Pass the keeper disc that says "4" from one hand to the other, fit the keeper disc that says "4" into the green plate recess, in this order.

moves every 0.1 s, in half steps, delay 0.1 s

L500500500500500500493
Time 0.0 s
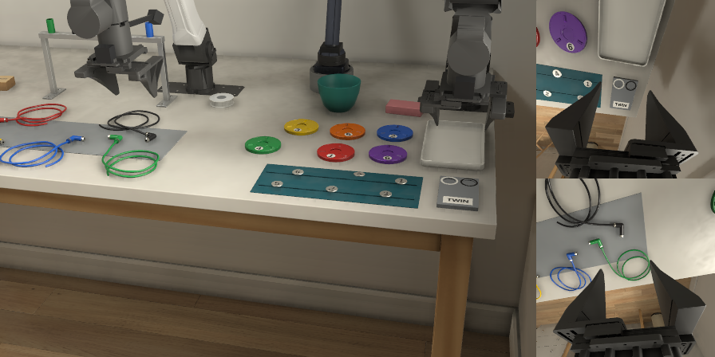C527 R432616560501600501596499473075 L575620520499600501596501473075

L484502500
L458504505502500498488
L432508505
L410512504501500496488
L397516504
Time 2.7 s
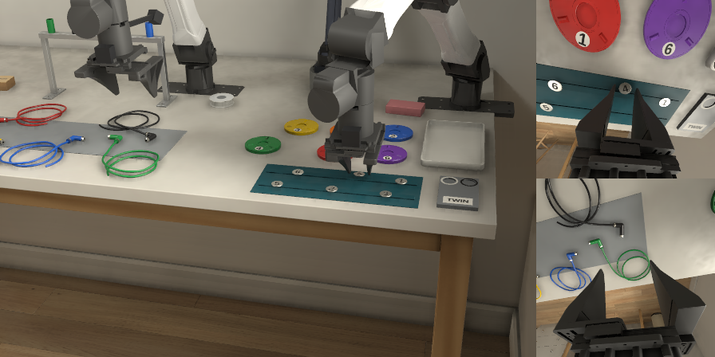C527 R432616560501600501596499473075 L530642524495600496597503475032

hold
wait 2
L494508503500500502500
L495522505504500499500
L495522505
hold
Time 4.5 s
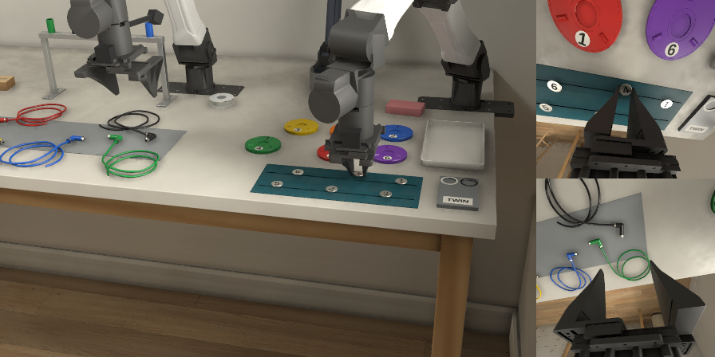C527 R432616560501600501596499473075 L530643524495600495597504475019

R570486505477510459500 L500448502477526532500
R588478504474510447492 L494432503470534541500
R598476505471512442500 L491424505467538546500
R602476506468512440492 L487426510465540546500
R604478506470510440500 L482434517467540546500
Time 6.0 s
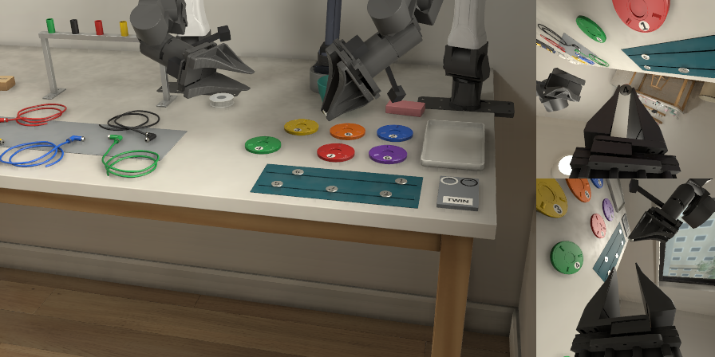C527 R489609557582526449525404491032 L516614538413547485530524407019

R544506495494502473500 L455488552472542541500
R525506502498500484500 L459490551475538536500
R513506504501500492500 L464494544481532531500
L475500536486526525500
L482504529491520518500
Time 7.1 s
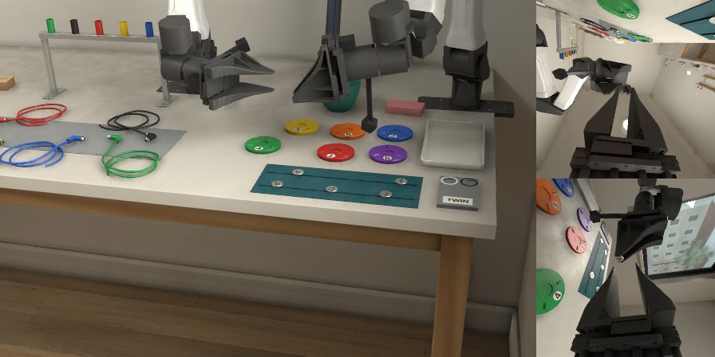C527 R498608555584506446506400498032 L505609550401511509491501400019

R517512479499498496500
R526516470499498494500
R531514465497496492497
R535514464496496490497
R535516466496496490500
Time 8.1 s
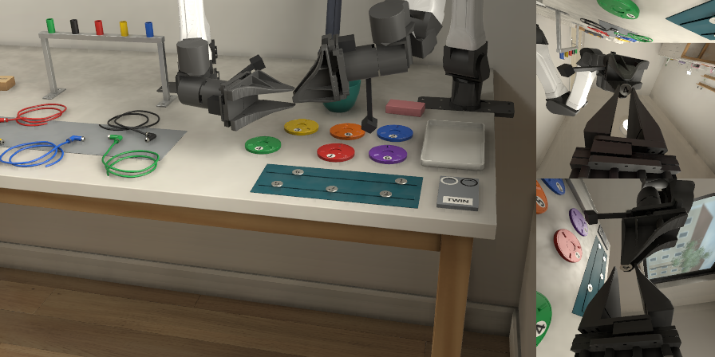C527 R507613547586499450498400500029 L505609550401511509491501400019

R503500495
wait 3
R507498495500500500497
R509496495502500500497
hold
hold
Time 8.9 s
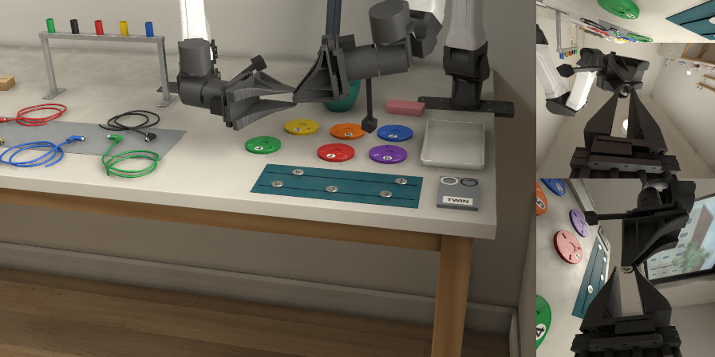C527 R508613547587499450498400499026 L505609550401511509491501400019

hold
hold
R503494493
hold
hold
hold
R503496495500502498488
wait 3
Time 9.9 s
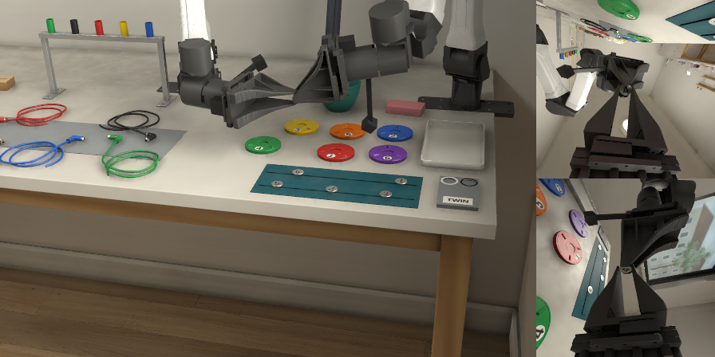C527 R508613547587499450498400499019 L505610550401512509491502400019

R503496495500500500494
hold
hold
L499506508502504500511
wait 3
R501496496500500502500 L503504506502502498506
R492494499502496514500 L520494497498500488500
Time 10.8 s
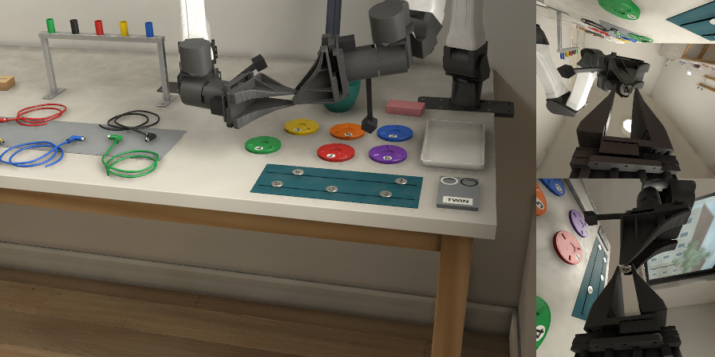C527 R508613547587499450498400499019 L505610550401512510490502400030

R479492505503492530500 L545484487494500475509
R470490513505486546500 L571478475490498459500
R462496516509486557500 L591480463487498445510
R466504528512482563500 L603496462490500437500
R471512537516478566500 L610510465493502432509
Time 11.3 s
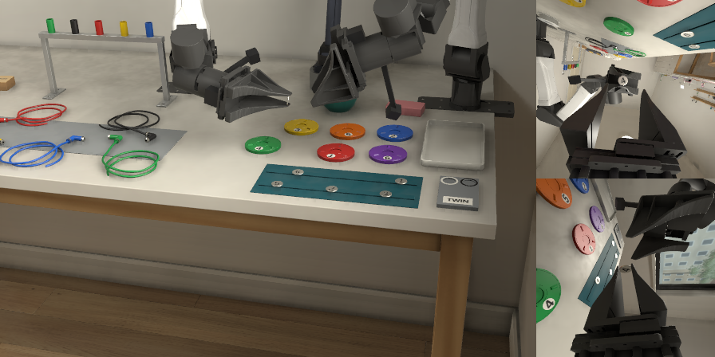C527 R504615548587522456522403493019 L515610547406533508492502400055

R470520539518476566500 L614512464495502432500
R469528535520476566500 L615512460495502432510
R472528531518476566500 L615512456495504432500
R476532526519476568500 L612514452495504432500
R475536524519478568500 L610516450495504432500
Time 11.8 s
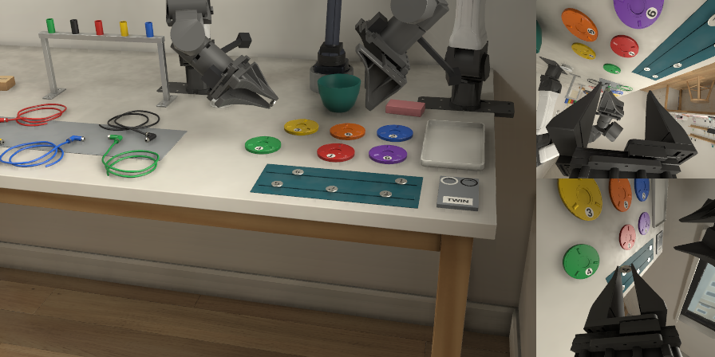C527 R497620556570567475566426487019 L539612539433574508491502400074

R477538524521478568500 L606516451494502434500
R479542520521478568500 L596516455494502438500
R484544515518478566500 L585514458496502446500
R489540510516482562500 L565510465495502458500
R493536507515484554500 L548506472497502470500
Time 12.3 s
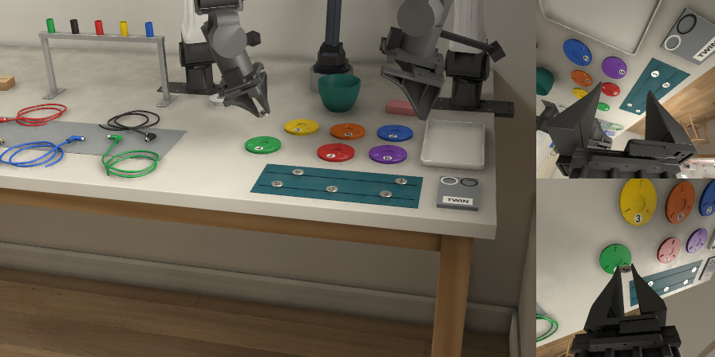C527 R493628561532595496594468492019 L560616530474596506490503401074

R496530503513488545500 L527504482
R498526500509490533500
R500518498505494521500 L505502493499500496500
R502512498504496514500
hold
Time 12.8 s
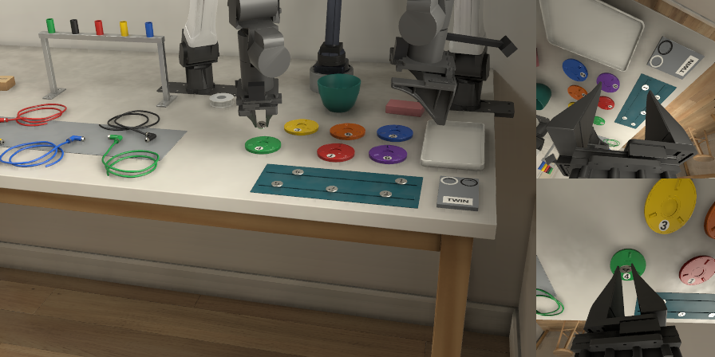C527 R491634562502600505600498500019 L566617527486599505490503401074

R502506498
hold
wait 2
R502514486500502498500
R500524474497502496500
R501534478499500496500
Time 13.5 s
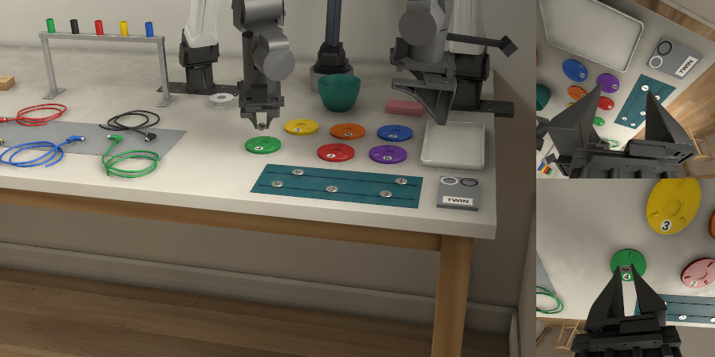C527 R491635561500600506600500501019 L566617527487599504490503401074

R498538486502500498500
R497534492
R498528498504500499500
hold
R497518505
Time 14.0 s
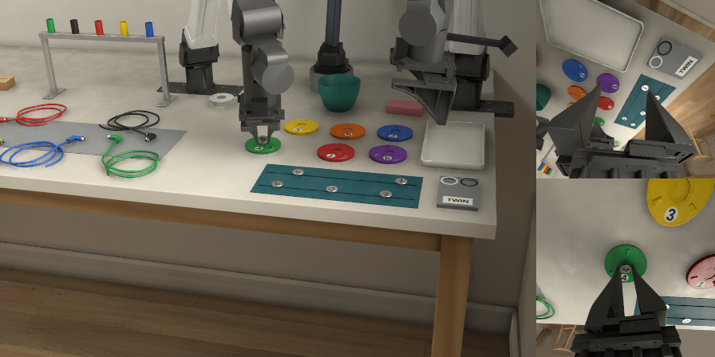C527 R492640558502600504600498500019 L566617527487599504490503401074

hold
hold
hold
R497512505504500499510
R497512505504500499506
hold
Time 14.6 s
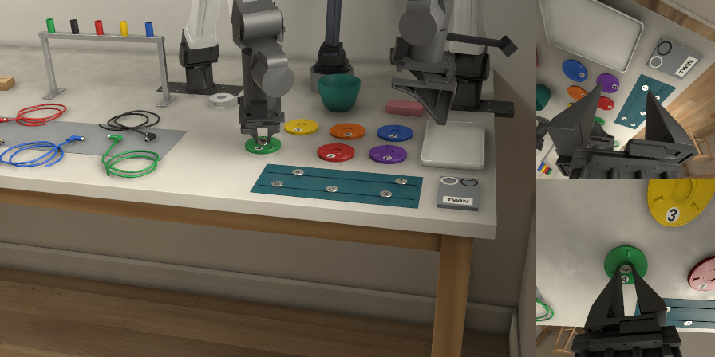C527 R491641558501600505600499500023 L566617527487599504490503401074

hold
hold
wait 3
R499512504502498500496
hold
hold
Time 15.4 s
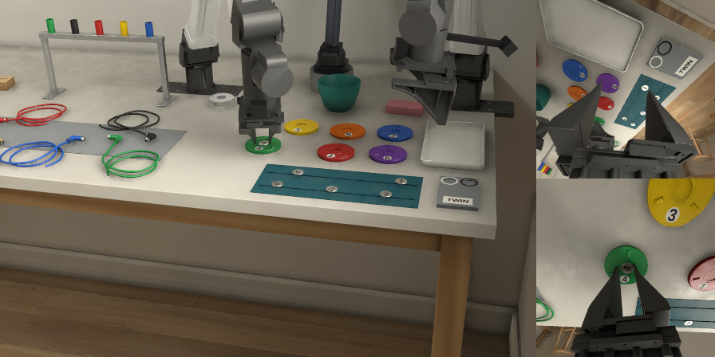C527 R492641558502600505600498500021 L566617527487599504490503401074

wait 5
R498494500
R500480498500500498500
R500484498500500500500
R501496494500500500487
R501508492
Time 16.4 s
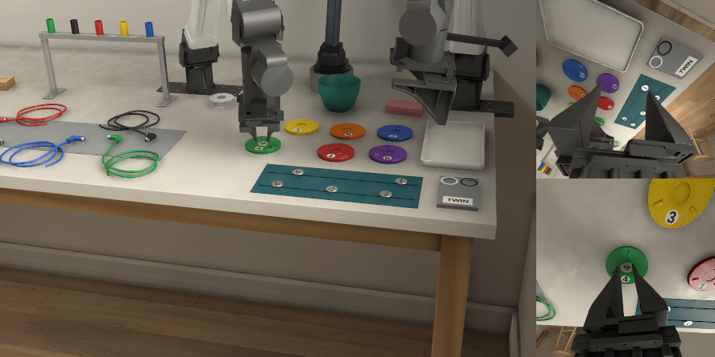C527 R491640559501600507600499500021 L566616527487599504490503401074

R501518492
R501526494
R500534500502500500500
hold
R495528507
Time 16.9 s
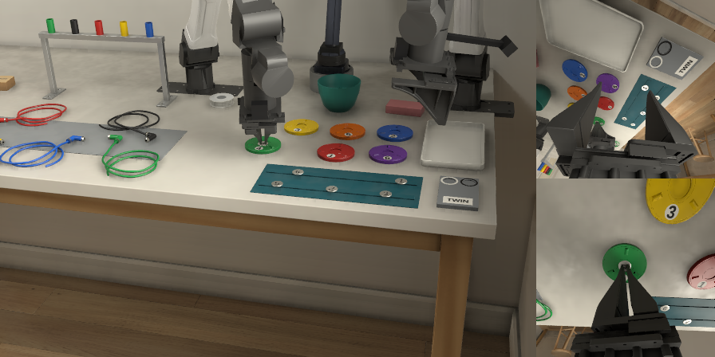C527 R492641557502600504600498500006 L566616527487599504490503401074

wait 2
R496484503502500500500
R492442501498500500540
R472406504496500501540
R450388504492500499540
R424392516492500499539
R408412531496500501500
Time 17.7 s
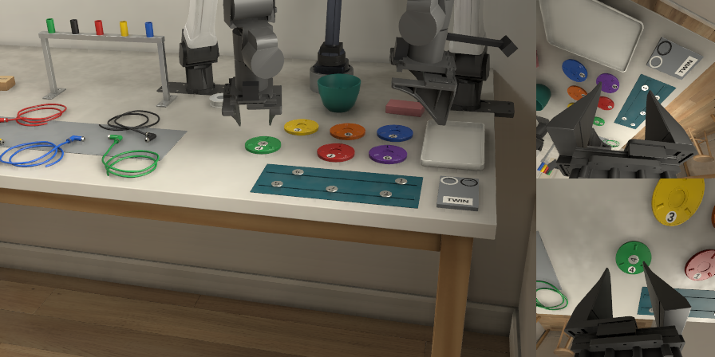C527 R486630559501600506600499500065 L566616527487599504490503401074

R407438539
R413462542
R431476535
R449484526502498500500
R468488517
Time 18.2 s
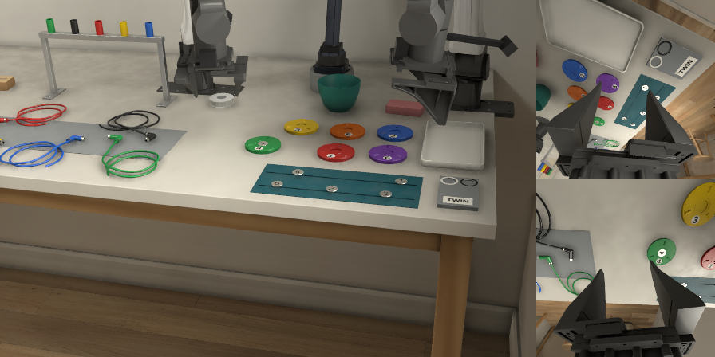C527 R469619565501600505600499500075 L566616527487599504490503401074

hold
hold
R495494505
hold
hold
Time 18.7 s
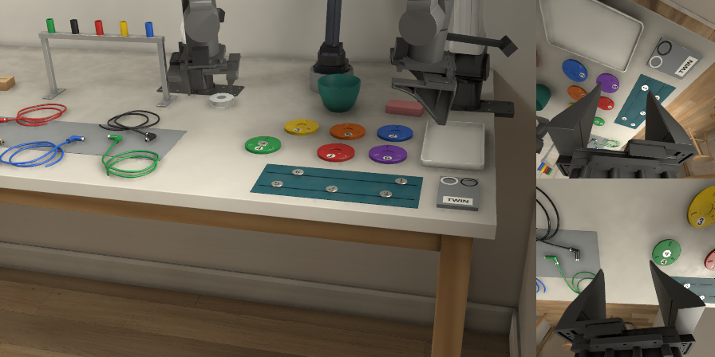C527 R467618566501600506600499500075 L566616527487599504490503401074

hold
hold
hold
hold
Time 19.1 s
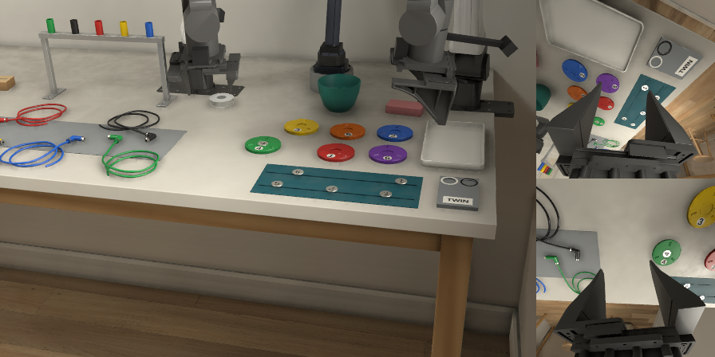C527 R467618566501600506600499500075 L566616527487599504490503401074

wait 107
R497494505
hold
hold
hold
hold
hold
hold
hold
hold
hold
hold
hold
hold
hold
hold
hold
hold
hold
hold
hold
hold
hold
hold
hold
hold
hold
hold
hold
hold
hold
hold
hold
hold
hold
hold
hold
hold
hold
done
